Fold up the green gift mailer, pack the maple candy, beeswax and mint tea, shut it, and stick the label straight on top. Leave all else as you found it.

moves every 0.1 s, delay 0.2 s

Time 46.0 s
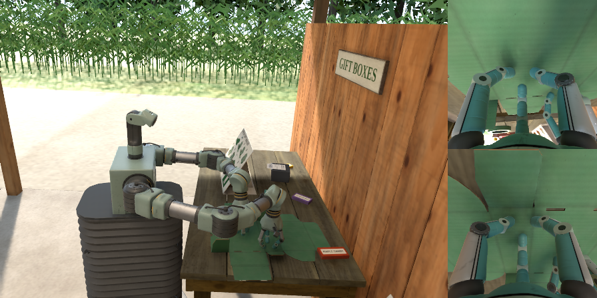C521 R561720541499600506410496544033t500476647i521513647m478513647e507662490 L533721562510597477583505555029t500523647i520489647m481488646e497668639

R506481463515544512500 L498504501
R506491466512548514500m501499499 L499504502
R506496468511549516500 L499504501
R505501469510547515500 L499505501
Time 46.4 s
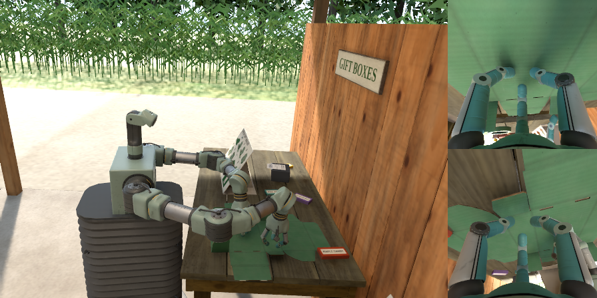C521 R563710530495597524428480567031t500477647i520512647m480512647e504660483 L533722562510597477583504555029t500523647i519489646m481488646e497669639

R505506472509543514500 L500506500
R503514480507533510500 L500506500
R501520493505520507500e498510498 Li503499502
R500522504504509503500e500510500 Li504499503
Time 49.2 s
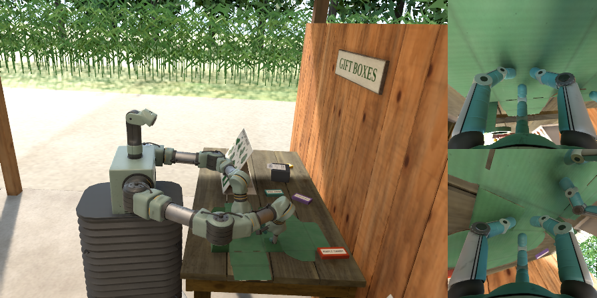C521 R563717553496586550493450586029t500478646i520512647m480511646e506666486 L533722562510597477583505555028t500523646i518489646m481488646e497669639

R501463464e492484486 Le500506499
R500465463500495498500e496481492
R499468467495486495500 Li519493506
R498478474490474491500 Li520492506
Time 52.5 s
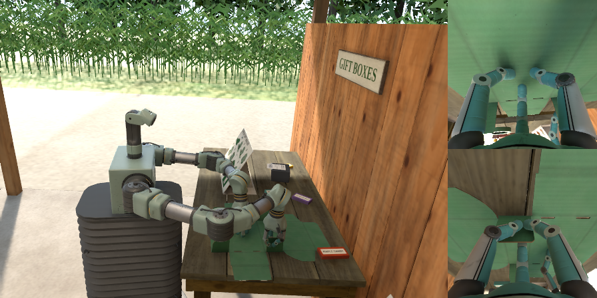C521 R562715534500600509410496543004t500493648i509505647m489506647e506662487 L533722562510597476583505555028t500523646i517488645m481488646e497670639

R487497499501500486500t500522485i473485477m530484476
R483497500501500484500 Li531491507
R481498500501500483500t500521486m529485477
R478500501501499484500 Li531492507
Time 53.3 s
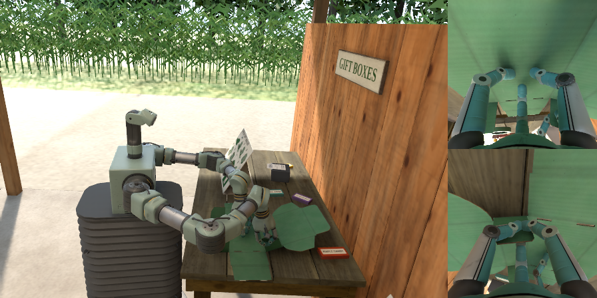C521 R555714533526596511412519543000t500492646i505501645m490501646e497666471 L533722562510597477583505555028t500523646i518488645m481488646e497670639

R480516500 Li532493507
R481518500
R484520500 Lt500500501
R486522500 L499512503
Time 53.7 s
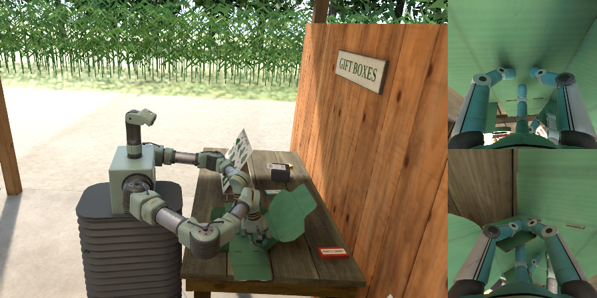C521 R549716533528595511412521543000t500493646i505501645m490501646e494667468 L533722562510597476583505555028t500523646i518489645m481488646e497670639

R489522500 L495499507502500497500
R491522500 L491483511503500494500
R494517500 L487467516504499492500i532493506
R496511501 L485455518504499490500t500500499
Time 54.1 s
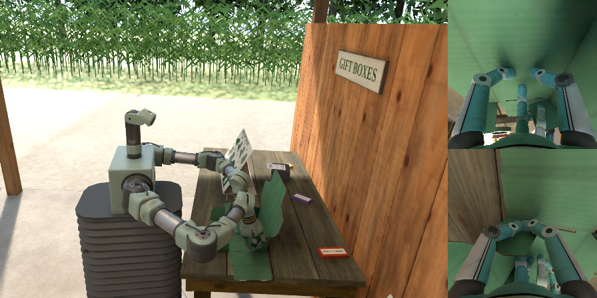C521 R546720533528595512412521543000t500493646i505501645m490501646e493669467 L533722562511597477583504555028t500523647i518489645m481488646e497670639

L481449523505499488500i498500499
L476451528506499487500i478504496
L468464541507498485500i476505496
L461478551507498484500i483504496
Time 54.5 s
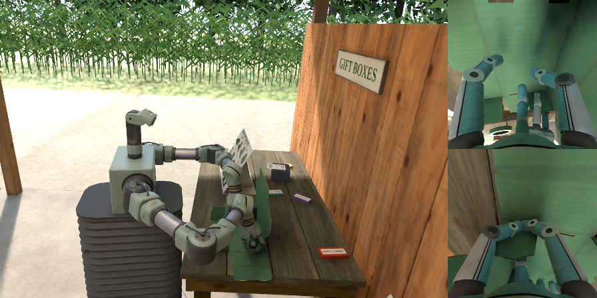C521 R545722533528595511412521543000t500493646i505501645m490501646e492670466 L529711567520596482583493556047t500523647i546483651m481488646e496660645

L456490559507498483500
L456498558507498483500
L465508545505499487500
L478517527
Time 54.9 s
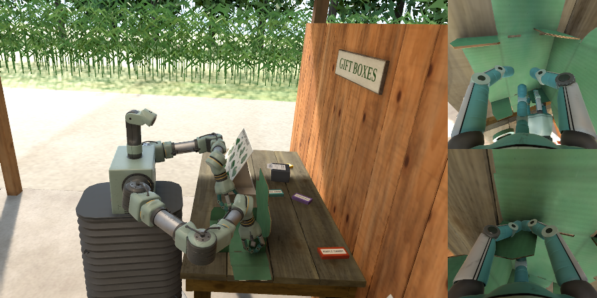C521 R545722533528595512412521543000t500493646i505501645m490501646e492670466 L516701583539592491578472556030t500523646i521488647m481488646e492648660

L490524512502500497500
L496526504
L498519501
hold
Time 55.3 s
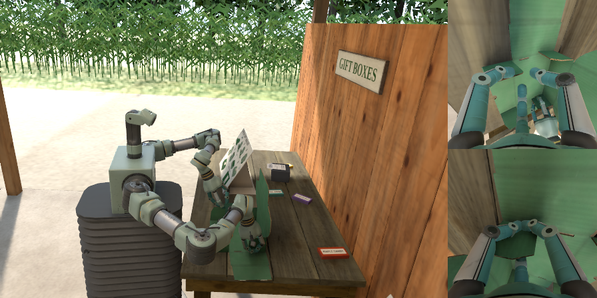C521 R545722533528595512412521543000t500493646i505501645m490501646e492670466 L509705592547588494574463556030t500523646i521489647m481488646e491648664

hold
hold
hold
hold
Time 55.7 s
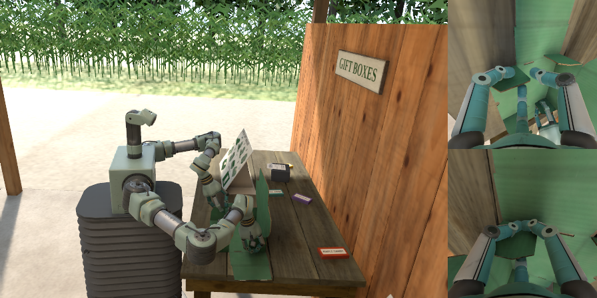C521 R545722533528595512412521543000t500493646i505501645m490501646e492670466 L509710592547588495574463556030t500523646i521489647m481488646e491651664

hold
L501500500
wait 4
L500499499t500496500i496502500m504503500
L500499498
L500499496t500496500i496502500m504503500
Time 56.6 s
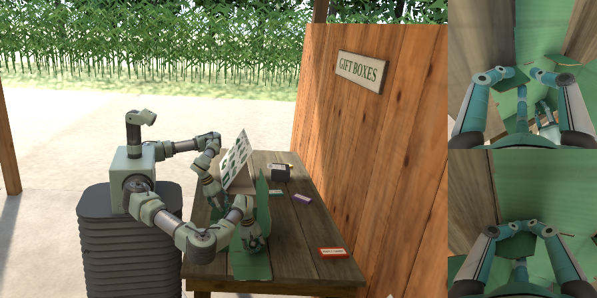C521 R545722533528595512412521543000t500493646i505501645m490501646e492670466 L509711592547588495574463555030t500523646i520489646m481488646e491651664

L500499496t500496500i496502500m504502500
L500499495t500496500i496502500m504502500
L500499495t500495500i496502500m504502500
Lt500495500i495502500m504503500
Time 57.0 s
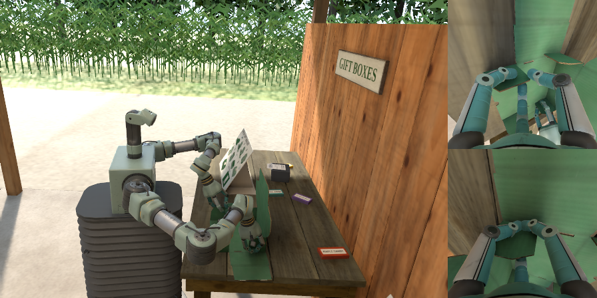C521 R545722533528595512412521543000t500493646i505501645m490501646e492670466 L509711591547588495574463556018t500517646i515491647m486492647e492651662

Lt500495500i495502500m504503500
Lt500495500i495503500m505503500
Lt500495500i495503500m503501500
Lt500501500i494503499m500500499
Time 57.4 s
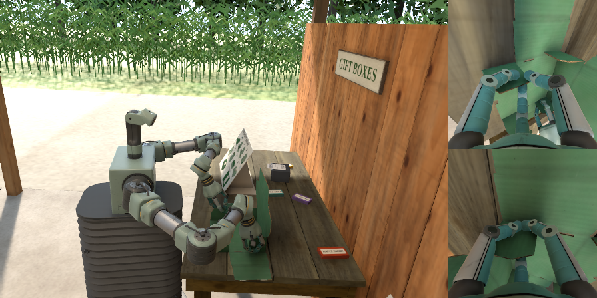C521 R545722533528595512412521543000t500493646i505501645m490501646e492670466 L509710590547588495574463556008t500511647i511494647m490494647e492651661

Lt500501500i494503499
L502502501500500502500t500491495i489506493m514508492
L504503501499500504500t500481490i479511484m524514484
L508503501499500508500t500477485i473515475m531517476
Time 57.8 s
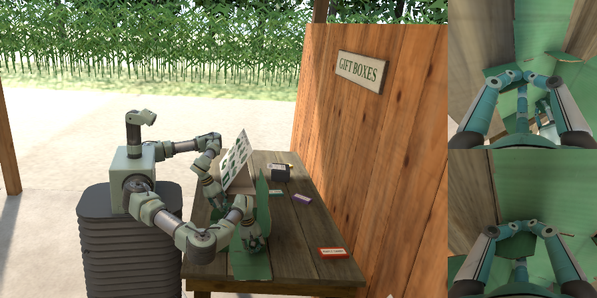C521 R545722533528595512412521543000t500493646i505501645m490501646e492670466 L509710590547588495574463555004t500511647i507497647m489494647e492651661

L510503501499500512500i473514477
L514504501499499516500m529516477
L516504501499499518500t500480487
L519506502499500521500
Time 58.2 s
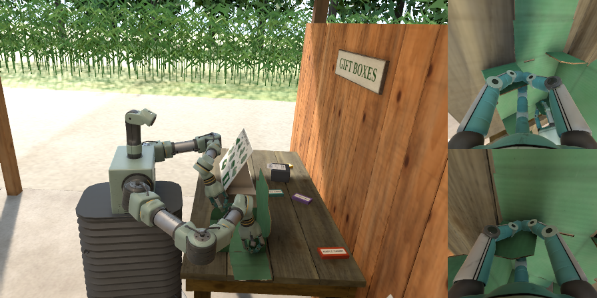C521 R545722533528595512412521543000t500493646i505500645m490501646e492670466 L511711590540592494577470556000t500507645i506498646m492495646e492653663

L520507502499500521500
L522509502499500517500
L523511502500500512500
L524513502500500506500m528517478
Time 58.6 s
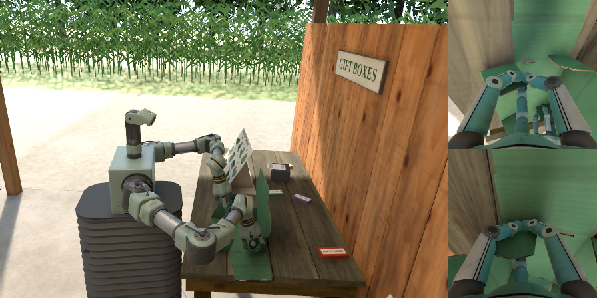C521 R545722533528595512412521543000t500493646i505500645m490501646e492670466 L516711590520598493582488556000t500506645i506498646m492495646e492655663

L523516502500500502500
L522518502500500499500i474513478
L520520502500500498500
L517521501
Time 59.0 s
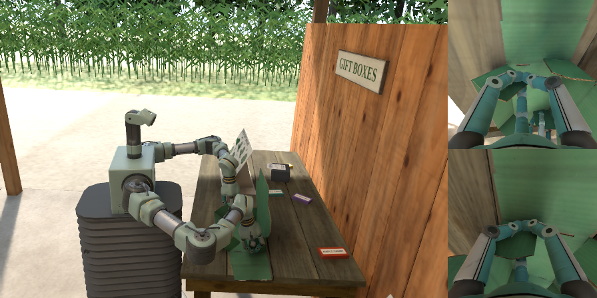C521 R545722533528595512412521543000t500493646i505501645m490501646e492670466 L522714591512599492582494557000t500506645i506499645m493494646e493657661

L514522501500500498500
L511523501500500498500m527518478
R499510501 L508523502500499498500m528518477
R504510504499495502500 L501522502500495500500
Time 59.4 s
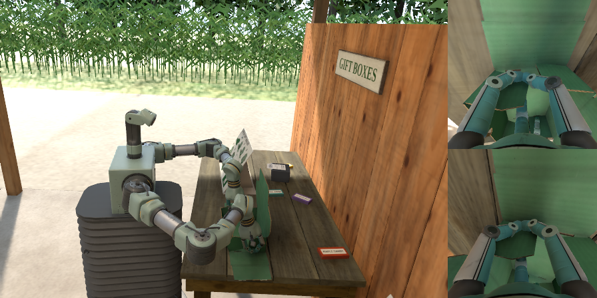C521 R545722533528595512412521543000t500493646i505501645m490501646e492670466 L527718591513599492582493557000t500506645i506499645m493494646e493660661

R510510508499489502500 L492513501500490500500m528517478
R517510514500482502500 L484507501500484500500
R522510518500478502500 L478505501500480500500t500479486
R522510520500478502500 L477505500500479501500m527516478
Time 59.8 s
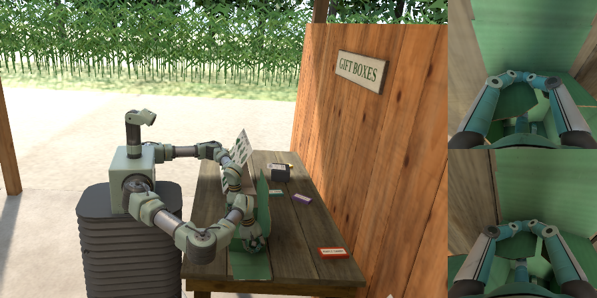C521 R546722534527595513410521537000t500493645i505501645m490501646e493671468 L528723592516599493578492562000t500507645i506499645m493495646e493664661

R519510519500480500500 L479505500500480501500
R512512514502487491500 L484505499501486501500
R505513509505493482500
R500515505507498474500
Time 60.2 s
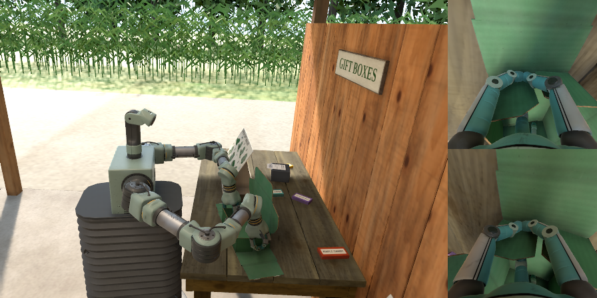C521 R552722539524595519404521517000t500493645i505502645m490501646e497673472 L522723591517598496563492578000t500507645i506499645m493495646e493665661

R498516503508501471500
R498516503509501470500
R498516503509501471500
R499515503507500479500
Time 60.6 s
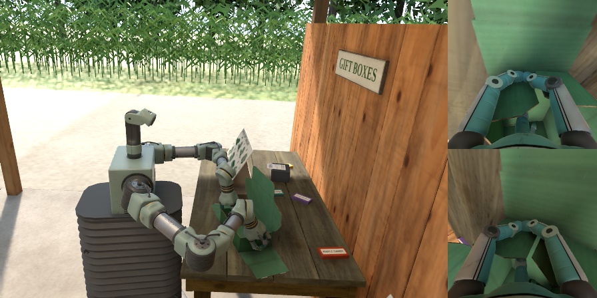C521 R553723540548583527412545517000t500493645i505501645m490501645e488680464 L521723591517598497559492580000t500507645i506499645m493495646e493665660

hold
Lt500479487
hold
R500515500505499493500
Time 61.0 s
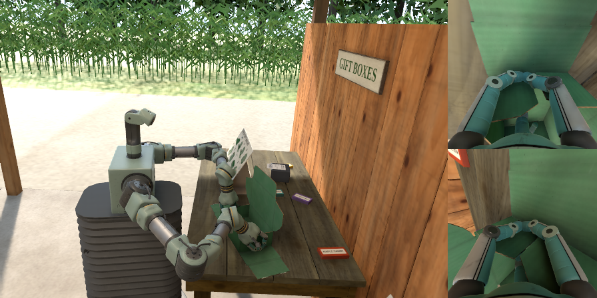C521 R553723541562573529421559520000t500493645i505502645m490501646e485683462 L520723591517599497559492580000t500507645i505499645m493495646e493665660

hold
hold
hold
hold
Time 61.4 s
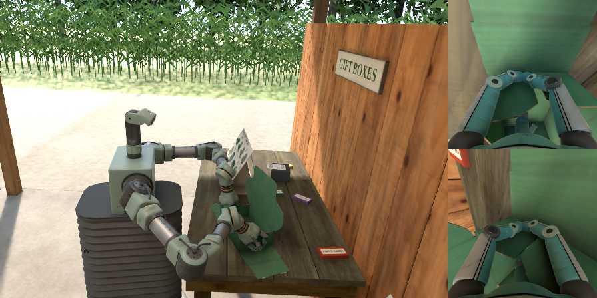C521 R553722541563573528422559520000t500494645i505502645m490502646e485683462 L520723591517599497559492580000t500507645i506499645m493495646e493665660

L500503500t500489494i486507491m515509491
L500501500500501500500t500501500i499500500m501500500
L501500500500502500500t500501500i501499500m499499500
L501498500t500502500i502499500m498499500
L501496499501502500500t500503499i503498499m498499499
L501493499501502500500t500508500i507495500m494497500
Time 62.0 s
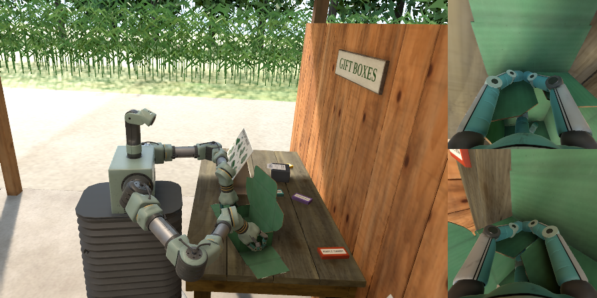C521 R553722541563573528422560520000t500494645i505502645m490502646e485684462 L520723591517599497560492580002t500509646i507498645m491493647e493665661

L501482499t500518500i515490501m484492499
L501471500499501500500t500523501i522485502m482491501
L501461501t500520500m487493500
L500458503t500508501i508494501m494497501
